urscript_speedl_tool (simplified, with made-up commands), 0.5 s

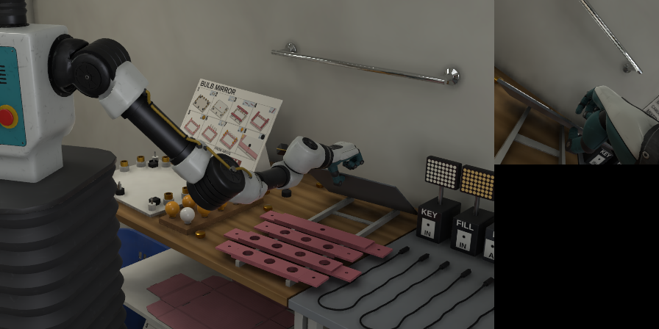R 272 634 1704, 46 82 34, 57 -57 59, 19, tips 16 18 107, 18 59 108, 6 44 74, -10 41 66, -21 39 59. Base. Camera 779, 0 34 94, 100 1 0

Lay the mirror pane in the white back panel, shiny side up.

speedl(in_tool([0.000, 0.000, 0.000, 0.00, 0.00, 0.00]), a=5)
rq_move(217)
set_thumb([0.001, 0.007, -0.002])
set_index([0.003, -0.010, -0.004])
set_middle([0.000, 0.001, -0.002])
set_ring([0.000, 0.000, 0.000])
set_little([0.000, 0.000, 0.000])
set_base([0.000, 0.000, 0.000])
